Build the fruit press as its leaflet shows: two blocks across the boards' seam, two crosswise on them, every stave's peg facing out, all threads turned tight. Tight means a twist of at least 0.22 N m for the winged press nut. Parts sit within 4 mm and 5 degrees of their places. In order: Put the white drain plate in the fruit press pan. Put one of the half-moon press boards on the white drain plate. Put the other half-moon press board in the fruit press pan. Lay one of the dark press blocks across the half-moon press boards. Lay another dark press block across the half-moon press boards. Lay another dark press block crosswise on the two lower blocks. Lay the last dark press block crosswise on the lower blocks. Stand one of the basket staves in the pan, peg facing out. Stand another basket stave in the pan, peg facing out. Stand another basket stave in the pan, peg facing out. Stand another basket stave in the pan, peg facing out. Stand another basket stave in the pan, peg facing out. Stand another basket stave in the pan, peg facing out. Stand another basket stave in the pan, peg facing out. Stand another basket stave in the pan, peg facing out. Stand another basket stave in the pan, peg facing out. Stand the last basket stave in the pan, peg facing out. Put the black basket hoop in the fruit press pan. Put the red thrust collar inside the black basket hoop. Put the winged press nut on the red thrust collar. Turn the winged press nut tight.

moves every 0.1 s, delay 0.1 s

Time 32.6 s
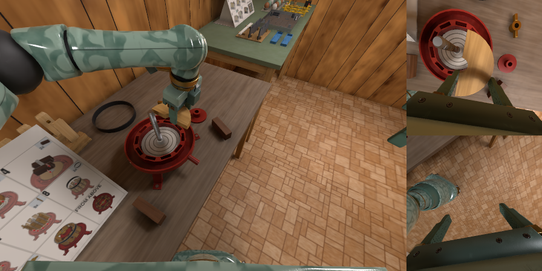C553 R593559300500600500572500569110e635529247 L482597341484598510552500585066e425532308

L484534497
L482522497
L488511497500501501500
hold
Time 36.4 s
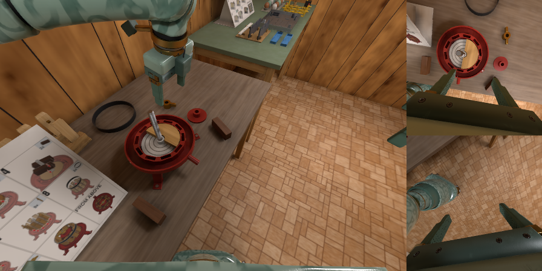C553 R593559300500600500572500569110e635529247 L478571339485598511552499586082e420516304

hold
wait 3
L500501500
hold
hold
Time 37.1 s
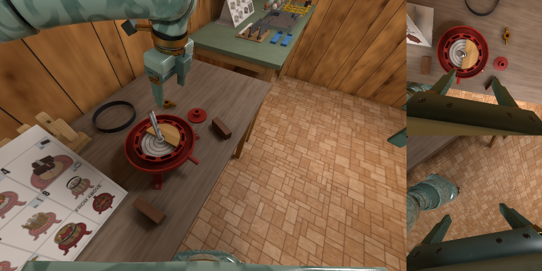C553 R593559300500600500572500569110e635529247 L478571339485598511552499586082e420516304

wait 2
R500501500e500498499 L499500500e500501500
Re500494497 Le501500500
Re500491496 Le501497499
Re500489495 L500501499e502496498
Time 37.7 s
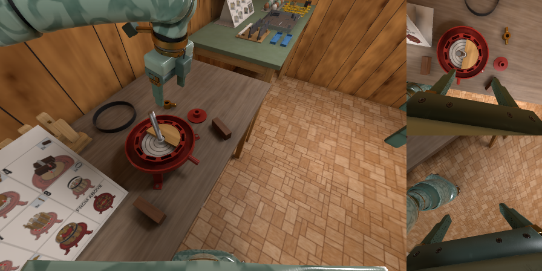C553 R593561301500600500572500569110e635529247 L477573340484598511552499586082e420518305

Re500486495 Le502495498
Re500484494 L500500500500500500500e502494497
Re500484494 Le502494497
Re500483495 Le502493497
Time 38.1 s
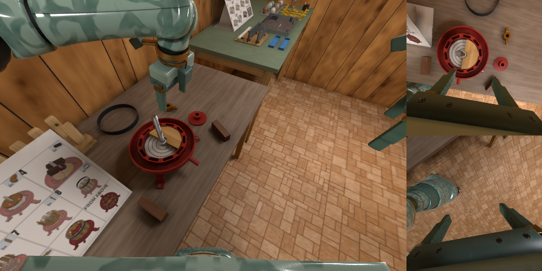C553 R593568303500600500572500569110e636531248 L478580343484598510552499586082e421523307

Re500484495 L500500499e501494497
Re500485496 Le501494497
R500499499e500487497 Le501494497
Re500489498 L500499499
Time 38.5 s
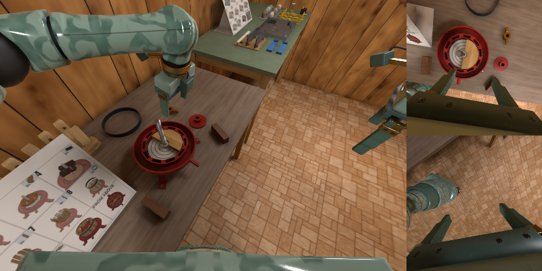C553 R593577306499600500572500569110e636533249 L478589345484598510552499586082e422529308

hold
R500498500
hold
hold
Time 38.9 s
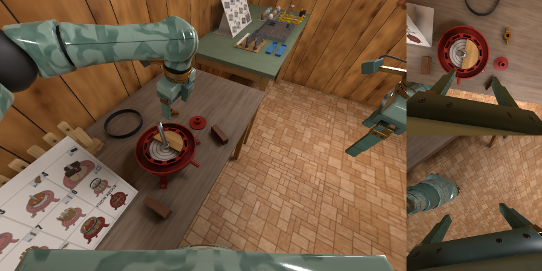C553 R593580307499600500572500569110e636534249 L478592346484598510552499586082e422531309

hold
hold
L497499500
L484499502500497500500
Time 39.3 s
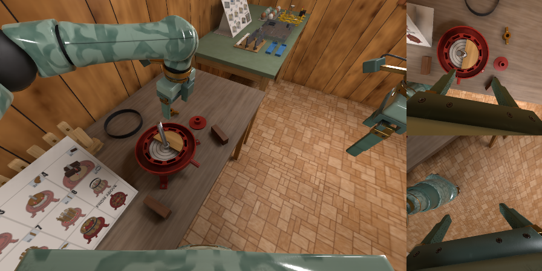C553 R593580307499600500572500569110e636534249 L478592346485598510552499586082e422531309

L468499503500494500500
L453499504500491500500
L446499505500490500500
L443500505500489500500
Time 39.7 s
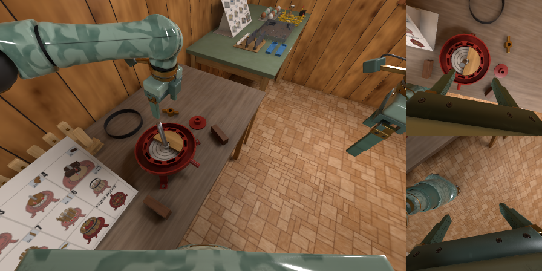C553 R593580307499600500572500569110e636534249 L466592348484598509545499589082e413531306

L442500504500489500500
L442500502499488501500
L442499500499488501500
L442499498500488501500
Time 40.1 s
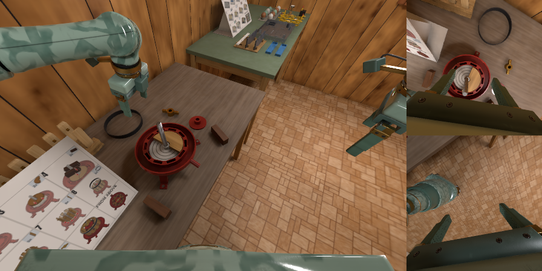C553 R593580307499600500572500569110e636534249 L443592350483598506530499595082e398531299

L442499496500489500500
L443500493500489500500
L443500491500488500500
L443500488500488501500
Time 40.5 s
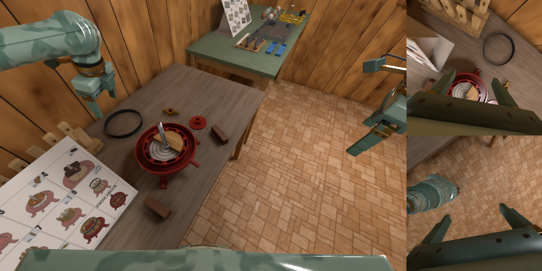C553 R593580307499600500572500569110e636534249 L419592349482598503514499599082e385532289

L444499486500489501500
L445499484500489501500
L445499482500488500500
L446500479499488500500
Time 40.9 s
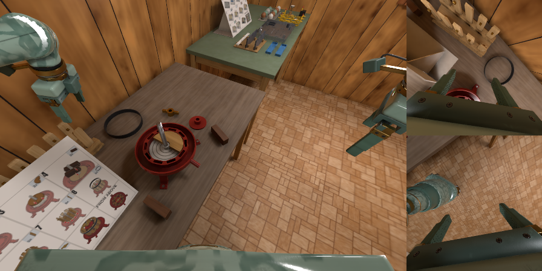C553 R593580307499600500572500569110e636534249 L396592343481598501498499600082e375533278

L447500477499489500500e484499471
L448499475500489501500
L449499473500489501500
L450501472500489500500
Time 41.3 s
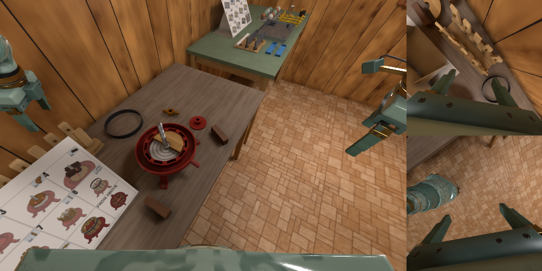C553 R593580307499600500572500569110e636534249 L374592335482598497481499598082e368535266

L450502472500488500500
L451505470500488501500
L454509467500488501500
L458514464500487500500
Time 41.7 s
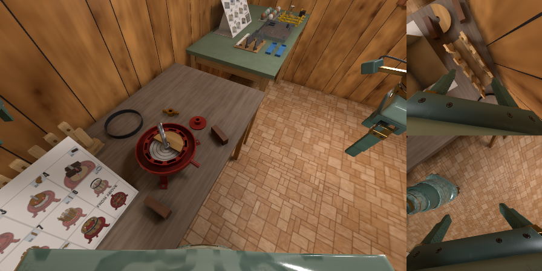C553 R593580307499600500572500569110e636534249 L353594323482598494465499594082e364536254

L462519462499487500500
R500500500 L468525460499487500500
L474530459500487501500
L479534459500487501500
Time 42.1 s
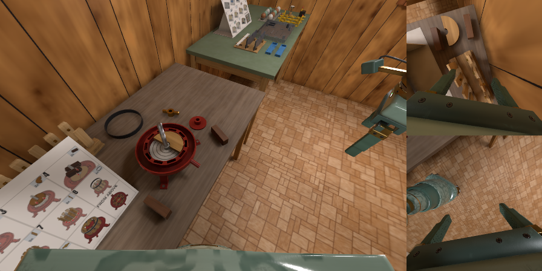C553 R593580308499600500572500569110e636534249 L337602308484598490448500586082e361538243

L485537460500488500500
L490539461500489500500
L493540461500489500500e501503481
Re499503501 L496541461500489500500e500505484
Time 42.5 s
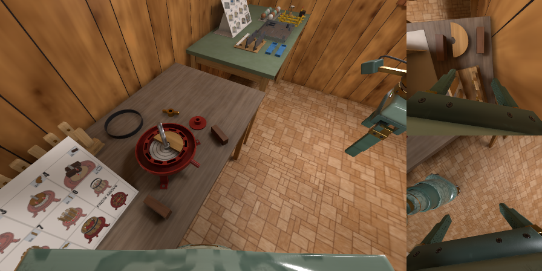C553 R593580308499600500572500569110e636534249 L330617291486598487434500575082e361539234

L496542461500489500500
L496541462501489500500
L496540463501490500500
L498535473500493500500
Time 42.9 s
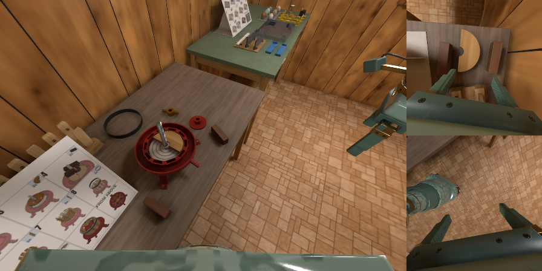C553 R593579307499600500572500569110e636533249 L328633275488598485422500563082e361539229

L499528486500496500500
L500516495
hold
hold
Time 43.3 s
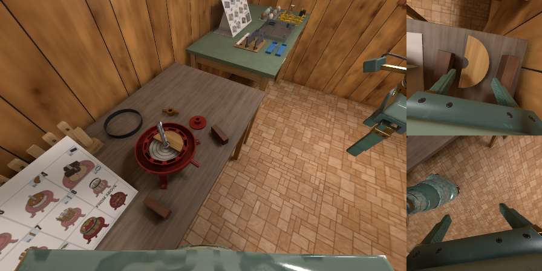C553 R593579307499600500572500569110e636533249 L327645267489598484418500557082e361541232

L500499500
hold
hold
L500500501
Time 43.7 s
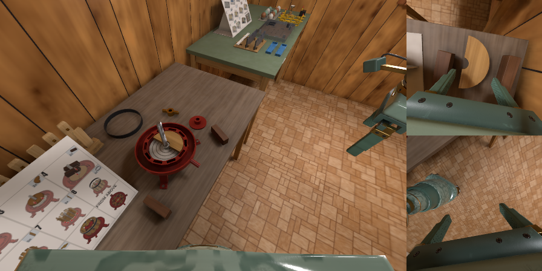C553 R593579307499600500572500569110e636533249 L327645267489598484418500557082e361541232

hold
hold
hold
L499509500
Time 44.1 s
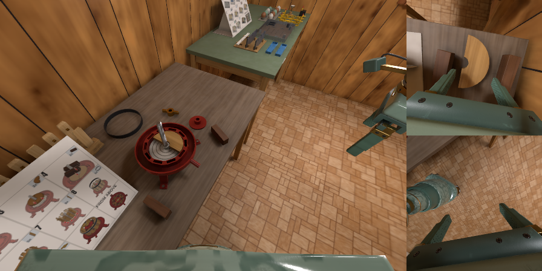C553 R593579307499600500572500569110e636533249 L327646268489598484418500557082e361541233

L499519500500499500500
L500522500
L501519500
L501511500
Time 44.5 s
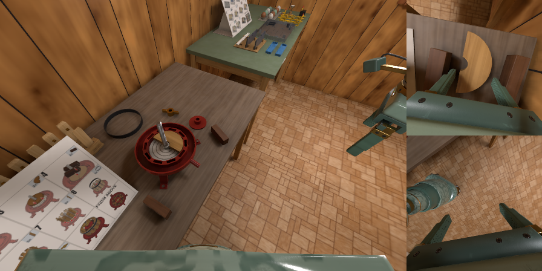C553 R593579307499600500572500569110e636533249 L327653267489598484417500556082e361543238

hold
hold
L500500500500500500460
L500500500500500500460
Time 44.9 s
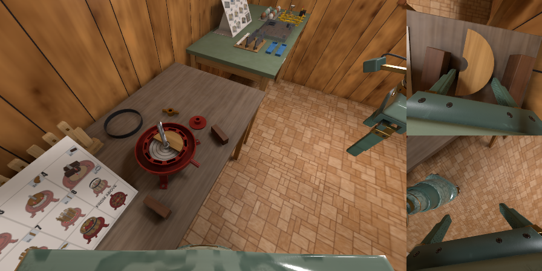C553 R593579307499600500572500569110e636533249 L327655268489598484417500556082e361544241

L500500500500500500460
L500500499500500500490
L500499499500500500490
L500499499500500500490
hold
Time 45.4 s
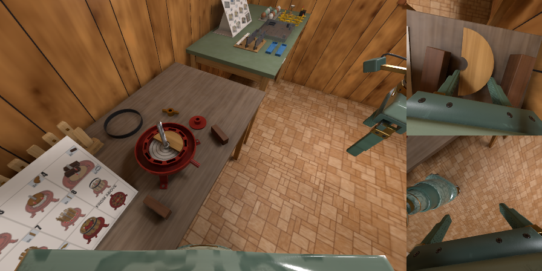C553 R593579307499600500572500569110e636533249 L327655267489598484417500556064e361544241

L500500500
hold
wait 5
L500499499
hold
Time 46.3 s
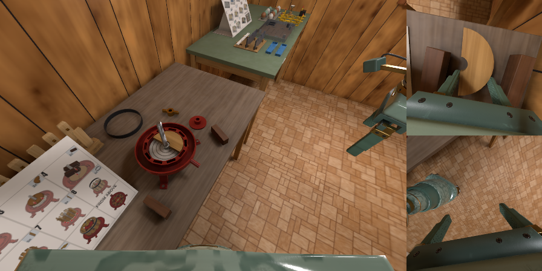C553 R593579307499600500572500569110e636533249 L327655268489598484417500556064e361544241

hold
hold
L500500500500500500518
hold
hold
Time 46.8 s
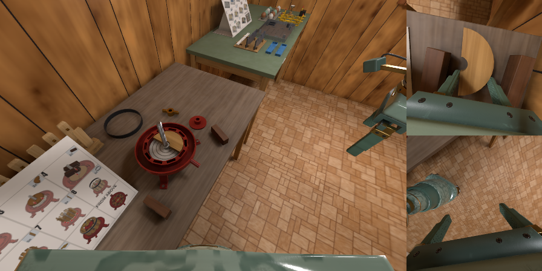C553 R593579307499600500572500569110e636533249 L327655267489598484417500556075e361544241

hold
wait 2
L500487500
L500476500e498487482
L500472499e498486480
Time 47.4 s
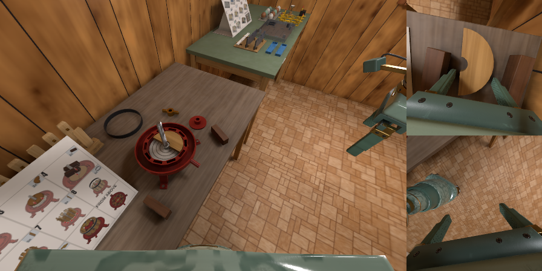C553 R593579307499600500572500569110e636533249 L327653267489598484418500557082e361544239

L500476499e499490483
L500485500e499494489
hold
hold
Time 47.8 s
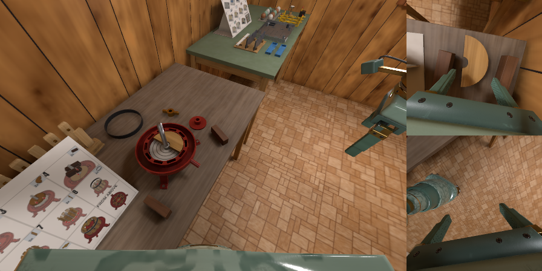C553 R593580308499600500572500569110e636534250 L327644268489598485418500557082e361540233

hold
L499498498500495500500
L498498498500491500500
L498504498501492500500
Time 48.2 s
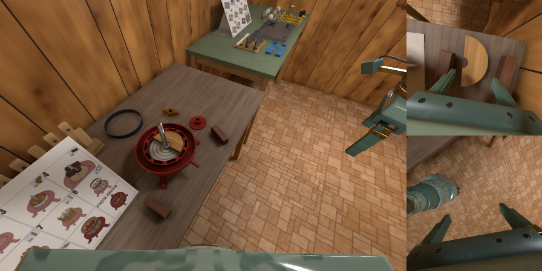C553 R593580308499600500572500569110e636534249 L327644268490598484416500555082e361540233

L499511499501495500500
L499510499
hold
hold
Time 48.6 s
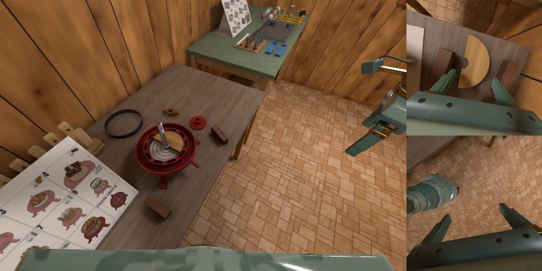C553 R593580308499600500572500569110e636534249 L326647267491598484412500547082e361541235

hold
L500508500499500499500
L500517500
L500521501
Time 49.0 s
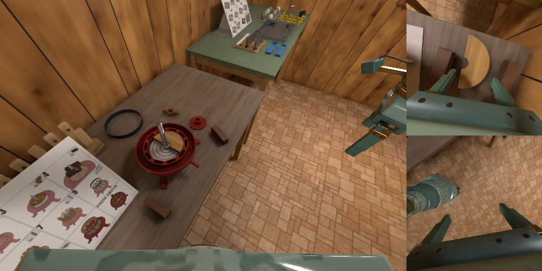C553 R593580308499600500572500569110e636534250 L326648267491598483412500547082e361542236

L500518500
L500510500
L500503499
hold
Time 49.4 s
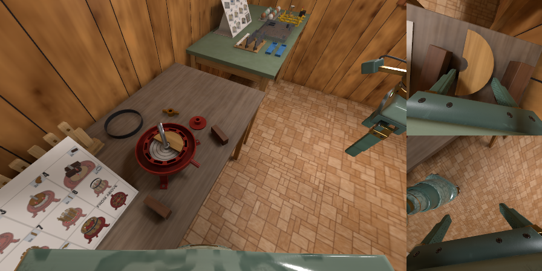C553 R593580307499600500572500569110e636534249 L326655267492598483412501547082e362546242

L500500500500500500460
L500500500500500500460
L500500500500500500460
L500500499500500500490
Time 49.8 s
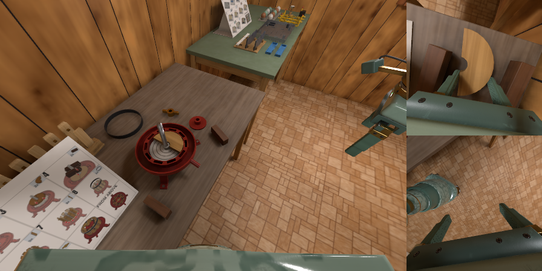C553 R593580308499600500572500569110e636534249 L326656267492598483412501547064e362546243

L500500499500500500490
L500500499500500500490
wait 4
L500486500
L500471500
L500458499
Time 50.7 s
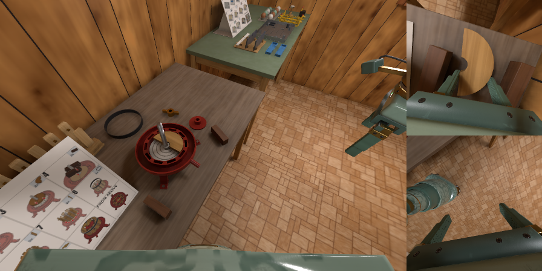C553 R593580307499600500572500569110e636534249 L326654267492598483412501547064e361545241

L501451499
L500447500
L500447500500499500500
L500447500
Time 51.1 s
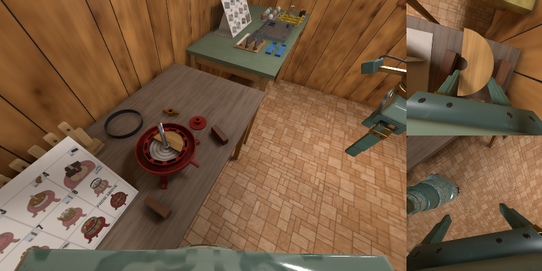C553 R593580308499600500572500569110e636534249 L326635267491598483412500548064e361537227

L500447500
L500447500e504491481
L501447500e504494483
L501447500
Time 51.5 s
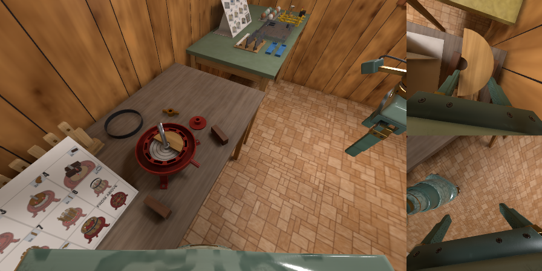C553 R593580308499600500572500569110e636534249 L326613267491598484412500547064e362532217

L500447500
L500447500
L501449500
L501458500
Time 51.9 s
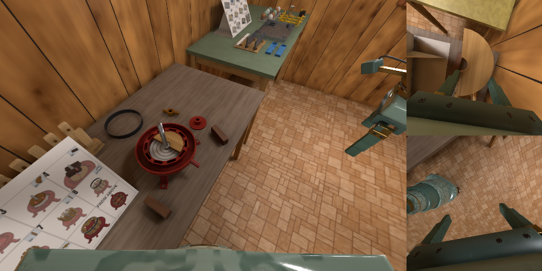C553 R593580308499600500572500569110e636534249 L326591267491598484412500547064e364528212

L500469500e500496502
L500483500
hold
hold
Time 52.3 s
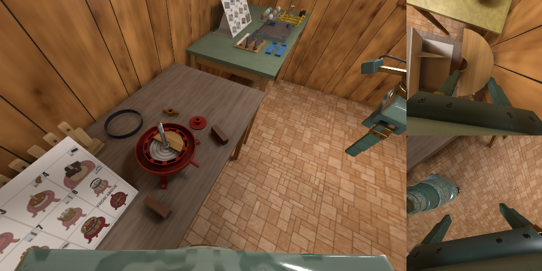C553 R593580307499600500572500569110e636534249 L326578267491598483412500548064e364526212

hold
hold
Le499506500
Le498511501
L503499502500499500500
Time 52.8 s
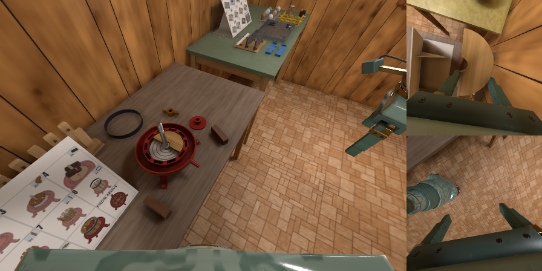C553 R593580307499600500572500569110e636534249 L326578267491598483412500548064e364526212

L514498508500496500500
L528496516500492500500
L540494523500489499500
L546493527500488499500
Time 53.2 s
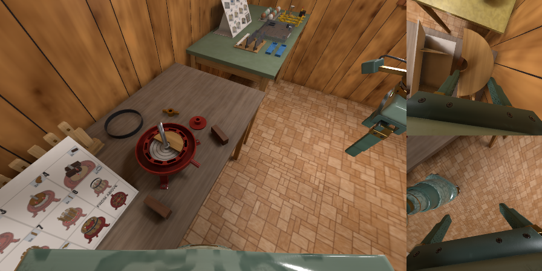C553 R593580308499600500572500569110e636534249 L332577270492598483409500542064e364527213

L549494529500487499500e496497520
L549494529500487499500
L549494529500487499500
L550495529500487499500
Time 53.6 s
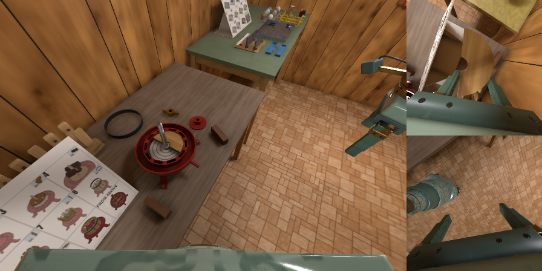C553 R593580308499600500572500569110e636534249 L351575282495598482403500525064e363525220

L550495530500487499500
L546495527500487499500
L533496519500491498500
L519498511501495499500
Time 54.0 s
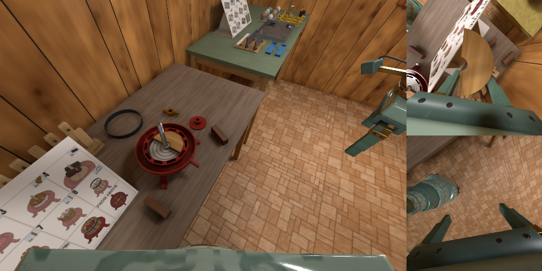C553 R593580308499600500572500569110e636534249 L371572293499598480400500507064e361528233

L512499507501497499500
L511499506500497500500
L511498506500497500500
L511498506500497500500
